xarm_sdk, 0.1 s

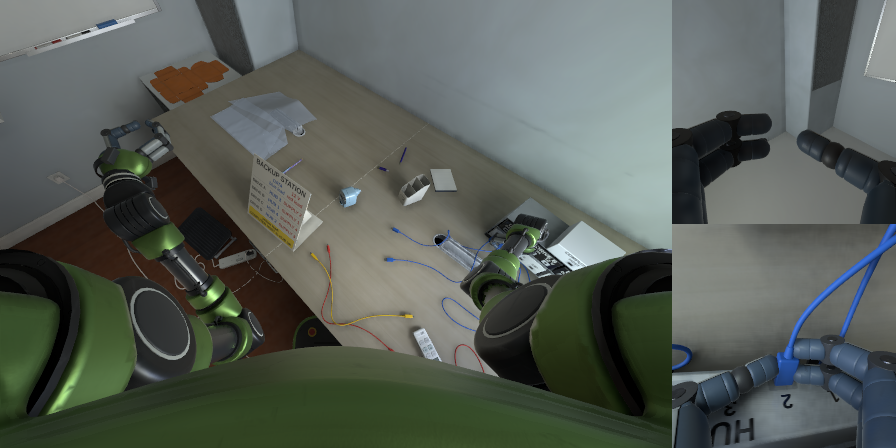R 453 -687 776, 29 0 -96, 63 75 19, 8, tips 0 -12 127, 12 14 131, -12 13 130. L 541 432 1311, 99 -9 13, 8 99 11, 20, tips 0 19 129, 12 -18 131, -12 -18 131. Base. Head 0 62. Camera 97 -2 1654, 47 0 -88, 0 -100 0
right.set_servo_cartesian([453.3, -687.0, 776.1, 168.8, 12.9, 137.6])
right.set_gripper_position(54)
right.move_thumb(0.0, -11.7, 126.6)
right.move_index(11.5, 13.5, 130.6)
right.move_middle(-11.5, 13.3, 129.9)
left.set_servo_cartesian([541.1, 432.2, 1311.0, 40.9, 80.3, 35.9])
left.set_gripper_position(134)
left.move_thumb(0.0, 18.9, 129.2)
left.move_index(11.5, -18.0, 130.8)
left.move_middle(-11.5, -18.2, 130.8)
base.move(0.0, 0.0, 0.0)
head.move(0.0, 61.9)

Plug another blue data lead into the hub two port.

right.set_servo_cartesian([453.2, -686.8, 776.7, 168.8, 12.8, 137.7])
right.set_gripper_position(0)
right.move_thumb(0.0, -0.3, 119.3)
right.move_index(11.5, 2.0, 124.3)
right.move_middle(-11.5, 2.0, 124.1)
left.set_servo_cartesian([541.3, 432.5, 1310.7, 40.6, 80.3, 35.6])
left.move_thumb(0.0, 18.8, 129.3)
left.move_index(11.5, -17.3, 130.8)
left.move_middle(-11.5, -18.5, 130.7)
base.move(-0.1, 0.2, 0.0)
head.move(-0.1, 61.9)
